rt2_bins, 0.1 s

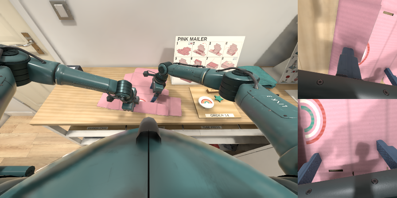R 551 -21 837, 0 31 -95, 100 1 0, 110. L 448 87 864, 31 -5 -95, 94 -14 31, 0. Base. Head 0 53. Camera 101 0 1373, 61 0 -79, 0 -100 0

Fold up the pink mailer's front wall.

0 128 128 128 128 128 128 0 120 129 133 128 128 128 255 128 128 128 128 128
